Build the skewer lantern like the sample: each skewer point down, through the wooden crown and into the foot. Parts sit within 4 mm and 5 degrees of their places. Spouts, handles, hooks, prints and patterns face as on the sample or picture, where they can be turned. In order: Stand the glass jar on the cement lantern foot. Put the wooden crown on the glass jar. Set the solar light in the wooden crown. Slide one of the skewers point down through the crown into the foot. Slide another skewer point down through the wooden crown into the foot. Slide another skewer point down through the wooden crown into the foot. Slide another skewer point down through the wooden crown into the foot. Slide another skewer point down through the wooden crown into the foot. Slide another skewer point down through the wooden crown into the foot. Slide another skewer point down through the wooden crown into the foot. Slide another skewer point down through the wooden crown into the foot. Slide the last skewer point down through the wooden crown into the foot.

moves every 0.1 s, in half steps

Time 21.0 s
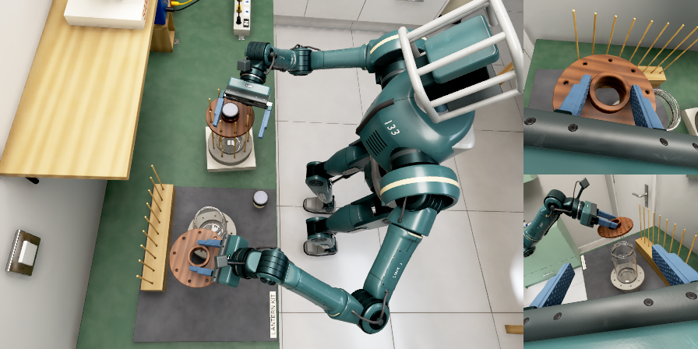C567 R499696354476529407403500525110e551730445 L477719281419555520523499597055e584725248

L516482603500520500500
L516496601500520500500
L514508589500518500500
L512516569500514500500
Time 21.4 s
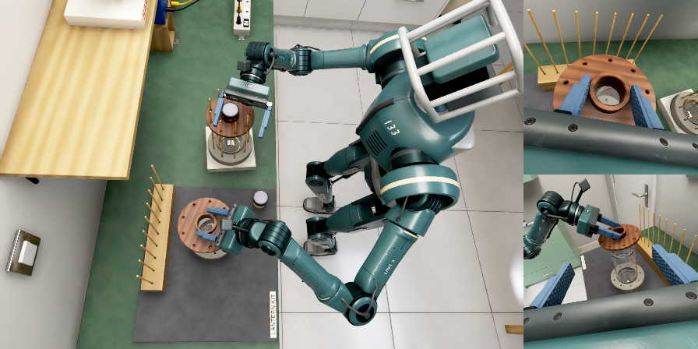C567 R499696354476529407403500525110e551730445 L480719301423556530536500593055e578727252

L505522540
L503522516502504500500
L502514504
hold
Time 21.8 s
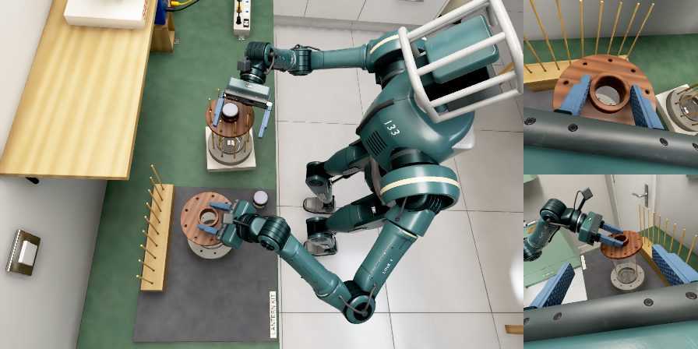C567 R499696354476529407403500525110e551730445 L480722305423555533539499592055e578729253

L500500500
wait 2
L500504498
L500508498
L500514500498498500500
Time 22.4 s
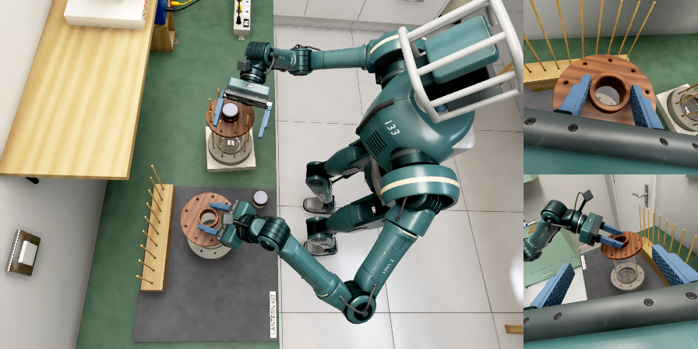C567 R499696354476529407403500525110e551730445 L480723305423555532539499592055e578730253

L500518500
L500516500
L500510500
hold
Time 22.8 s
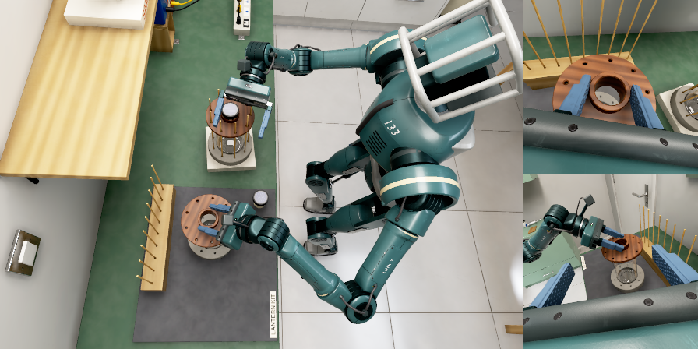C567 R499696354476529407403500525110e551730445 L480726305423556532538500593055e579731253

L502502500
hold
L500502500
L500502500500500500515
hold
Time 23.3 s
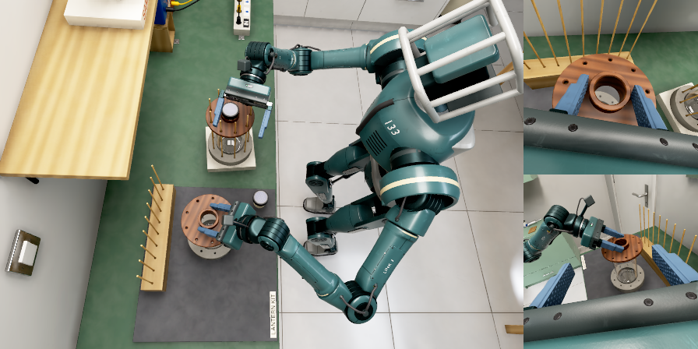C567 R499696354476529407403500525110e551730445 L480727305423556532538500593065e580731253

hold
hold
L500498500
L508484499500502500500
L520470499500506500504
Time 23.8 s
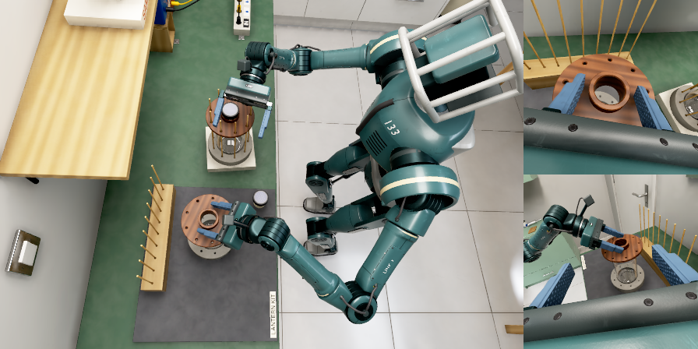C567 R499696354476529407403500525110e551730445 L480726305423556532538500592070e580730253

L546466507498512500500
L569474514498520498500
L589484518498526498500
L599496522498530498500e567474462
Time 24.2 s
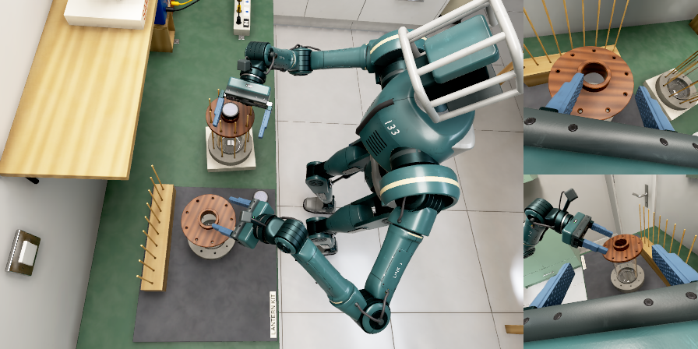C567 R499696354476529407403500525110e551730445 L491720307427556539548501588074e587725247

L601508526498532498500e572476466
L590518530498532498500e564480476
L572540535498534496500
L552564539498534496500
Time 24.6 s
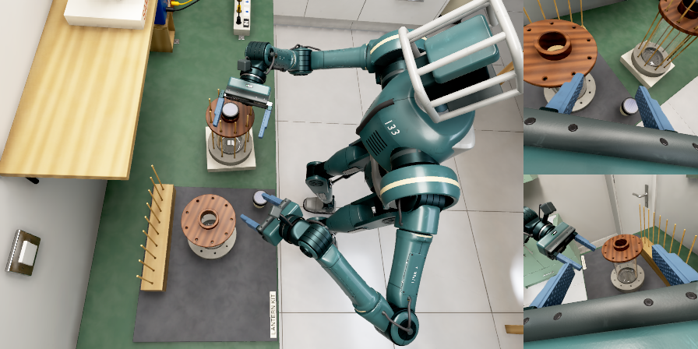C567 R499696354476529407403500525110e551730445 L513724314441559555569501572074e600721241

L533582542498532498500
L525590544498532498500
L523592544498532496500
L521588541498530498500
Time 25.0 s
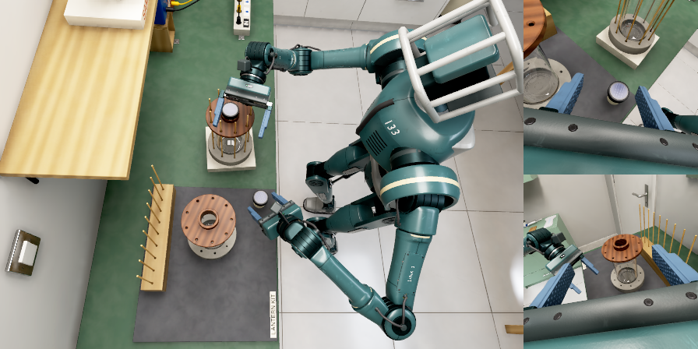C567 R499696354476529407403500525110e551730445 L519742323457561567584501554074e602730245

L518572533498524498500
L515552523498518498500
L507528512
L502510504500504500500
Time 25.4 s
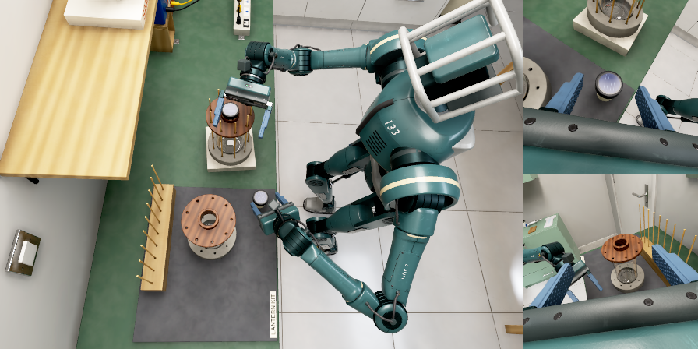C567 R499696354476529407403500525110e551730445 L522754328466562571591500542074e602735248

hold
hold
hold
hold
L497514510
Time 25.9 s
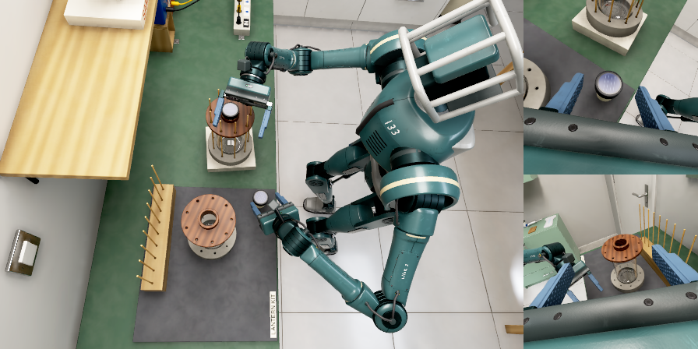C567 R499696354476529407403500525110e551730445 L522754328467562572591501542074e601736248

L493530522
L488542529
L488548529
L491540523
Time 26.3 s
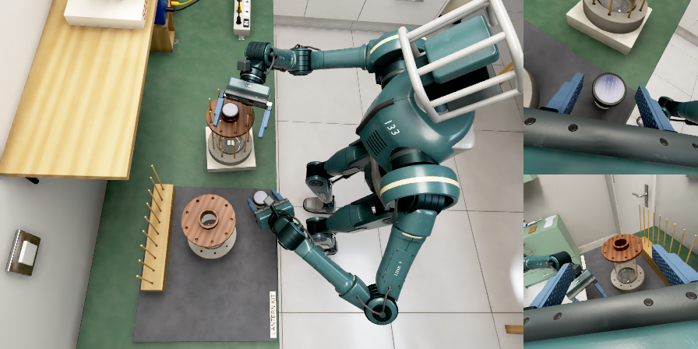C567 R499696354476529407403500525110e551730445 L520762333467562572591500542074e599741252

L493528516
L498512508
L500504502
hold
L500500500500500500466
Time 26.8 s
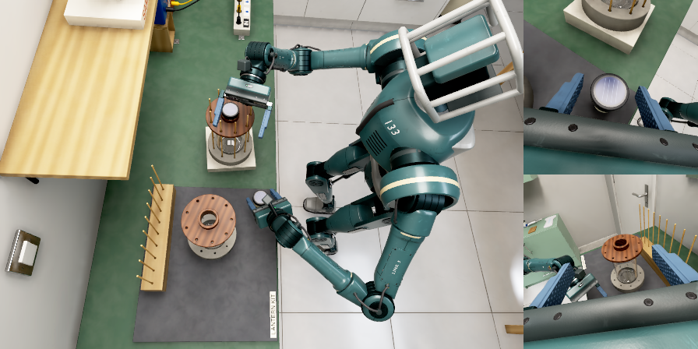C567 R499696354476529407403500525110e551730445 L519766336467562572591500542074e599744254

hold
hold
hold
hold
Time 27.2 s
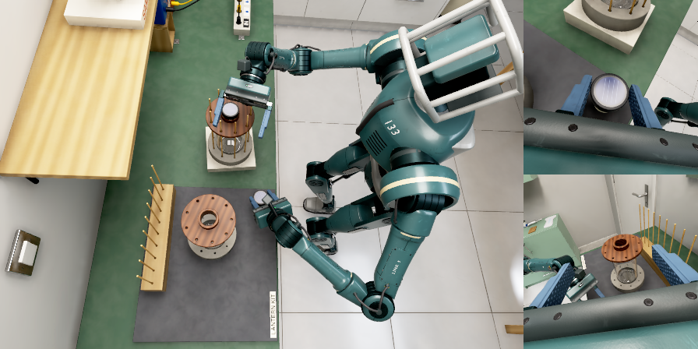C567 R499696354476529407403500525110e551730445 L519766336467562572591500542052e599744254

hold
L500498500
L500482498
L500462498
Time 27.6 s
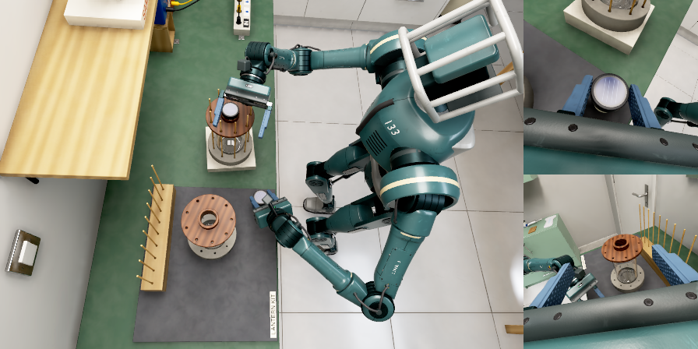C567 R499696354476529407403500525110e551730445 L519765335467561572591500542050e598743254

L496436498500498500500
L492418496500492500500
L485414489500484500500
L477420485500476500500
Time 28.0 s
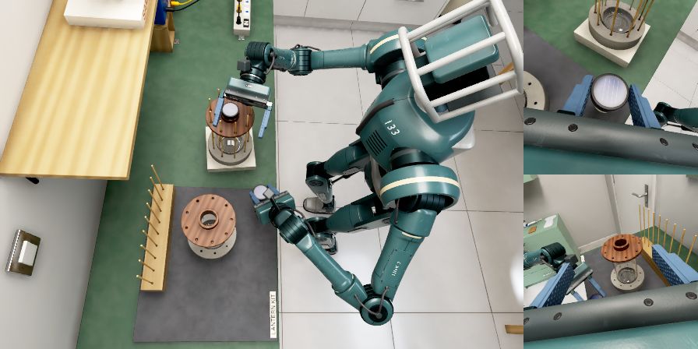C567 R499696354476529407403500525110e551730445 L517749334463562569588500547050e594738252

L469424480500468500500e474486498
L467428478500464500500e472488502
L465426476502462500500
L467428476502464500500
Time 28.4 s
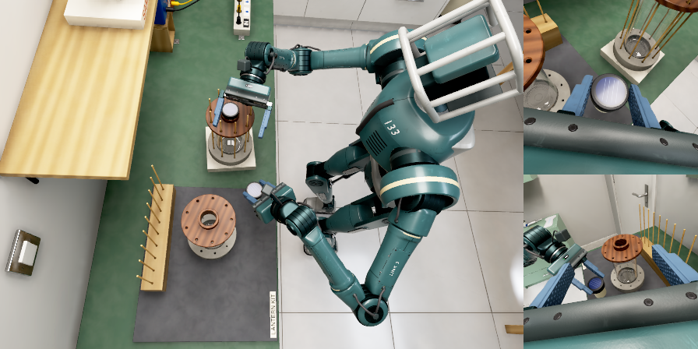C567 R499696354476529407403500525110e551730445 L511733330447562558574500568050e588735252

L467428476500464500500
L468428474500462500500
L468428474500462500500
L468430474500464500500
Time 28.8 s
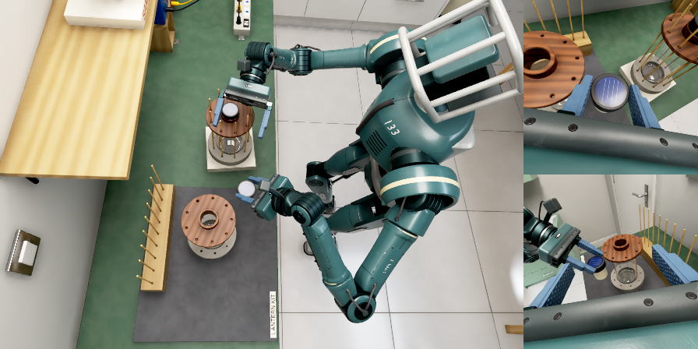C567 R499696354476529407403500525110e551730445 L504718324433561542553500585050e577730254

L466432472500464500500
L462442470500464500500
L454458463500462500500
L447476457500464500500
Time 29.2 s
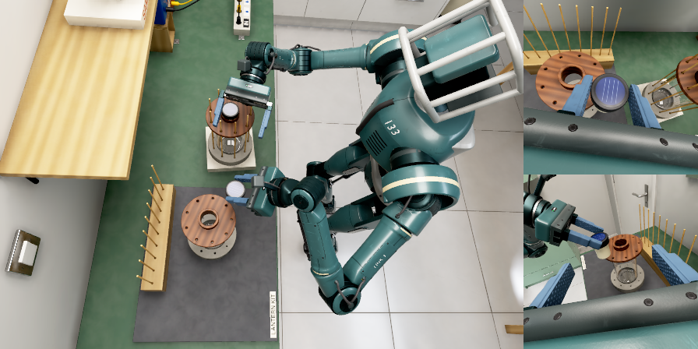C567 R499696354476529407403500525110e551730445 L496706317425562523528499596050e566724259

L439490450500464502500
L439500450500464502500
L447510455500468500500
L458516465500476500500
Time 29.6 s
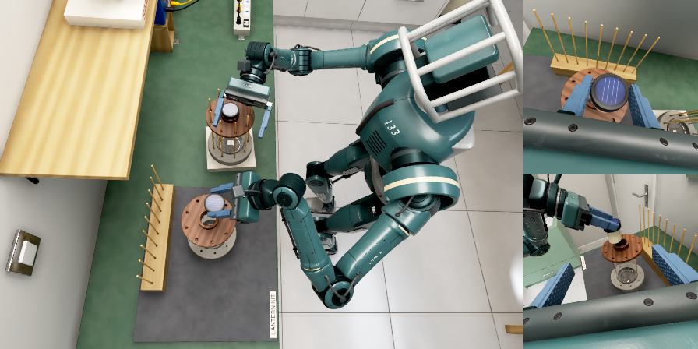C567 R499696354476529407403500525110e551730445 L484705307421562503503499600050e562722262

L475520478500486502500
L491522491
L498516496500498500500
hold
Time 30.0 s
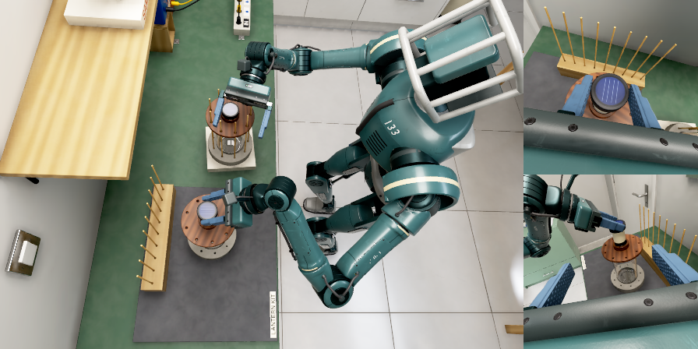C567 R499696354476529407403500525110e551730445 L480709304421561497496499600050e563723262

hold
hold
L500502502
L500508502
L500516502498502500500
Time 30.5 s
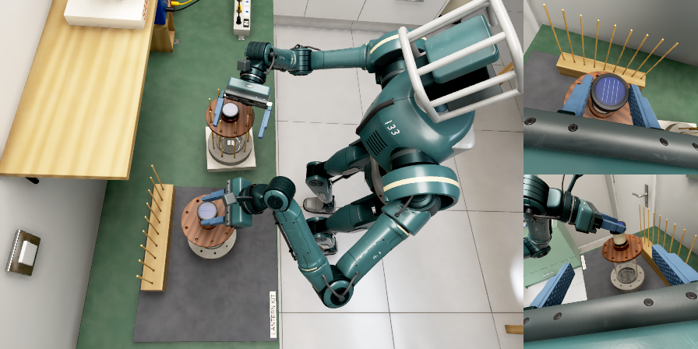C567 R499696354476529407403500525110e551730445 L480710304421561497496499600050e563724262

L500520500
L500528500
L500538502
L500540502
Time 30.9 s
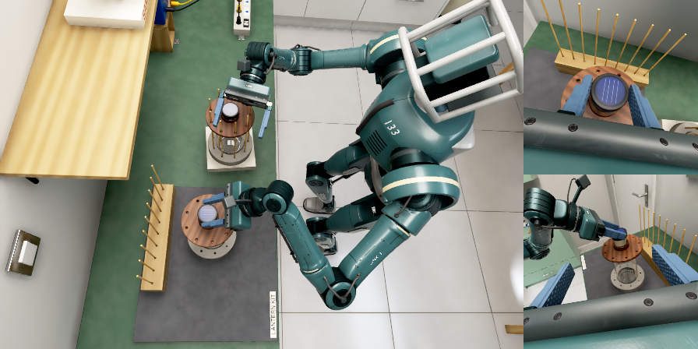C567 R499696354476529407403500525110e551730445 L480717304421561497497500600050e565726261

L500538500
L502530500
L500518500
L500510500
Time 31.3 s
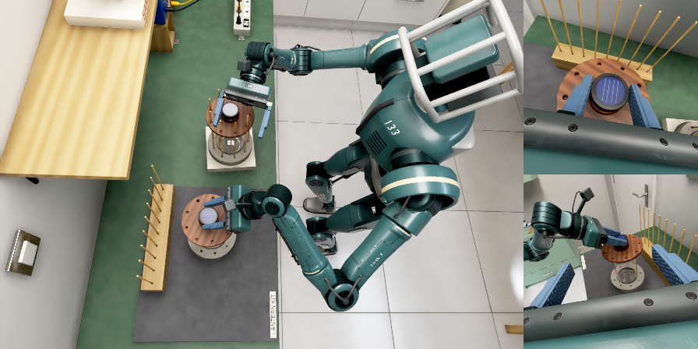C567 R499696354476529407403500525110e551730445 L480722304421561497497500600050e568729260

hold
hold
L500502500500500498518
hold
hold
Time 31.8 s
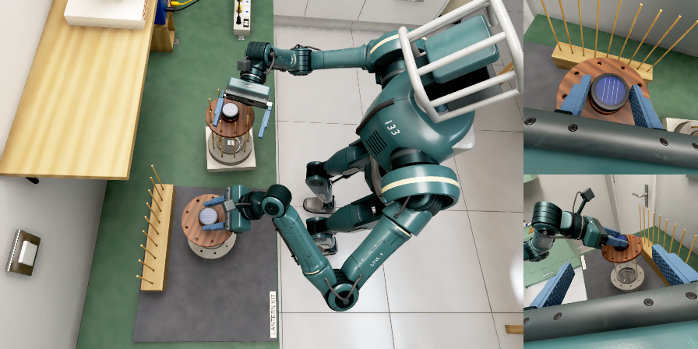C567 R499696354476529407403500525110e551730445 L480723304421562498497500600055e568729260

hold
hold
hold
L500490502
